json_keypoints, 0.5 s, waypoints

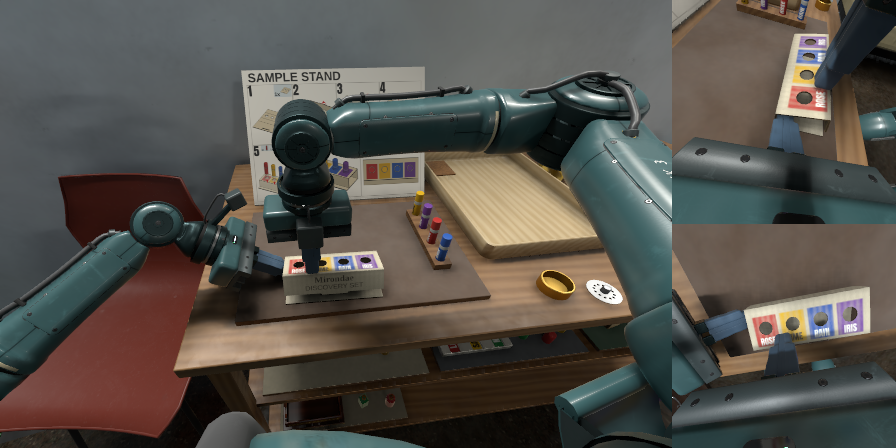R 407 -83 77, 1 0 -100, -17 -98 0, 0. L 448 -49 29, -14 -80 -58, -98 18 -1, 0. Base. Head -18 40. Camera 108 -26 410, 73 -24 -64, -31 -95 0
{"right": {"points": [405.7, -83.1, 196.6, 408.4, -73.0, 76.7, 404.9, -92.7, 76.6]}, "left": {"points": [465.3, 47.9, 98.6, 438.4, -46.7, 29.2, 458.1, -50.3, 29.4]}, "base": [0.0, 0.0, 0.000], "head": [-0.313, 0.698]}

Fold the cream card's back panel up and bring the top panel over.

{"right": {"points": [405.0, -83.0, 181.0, 407.3, -73.5, 61.0, 403.8, -93.2, 61.0]}, "left": {"points": [466.0, 47.4, 101.9, 438.9, -44.5, 28.8, 458.6, -48.0, 28.7]}, "base": [-0.1, 0.0, 0.000], "head": [-0.311, 0.697]}
